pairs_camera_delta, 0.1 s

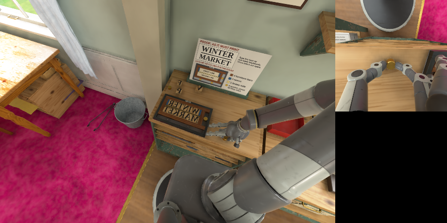R 356 158 875, -11 45 88, -92 -38 8, 20, tips 0 -23 176, 30 116 164, 0 20 178, -30 113 167. Base. Camera 878, 0 -50 -87

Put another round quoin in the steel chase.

position x=+0 y=-2 z=-4 grip=-15 thumb thumb_x=+0 thumb_y=+13 thumb_z=-5 index index_x=+0 index_y=-8 index_z=+6 middle middle_x=+0 middle_y=-20 middle_z=-8 ring ring_x=+0 ring_y=-6 ring_z=+4
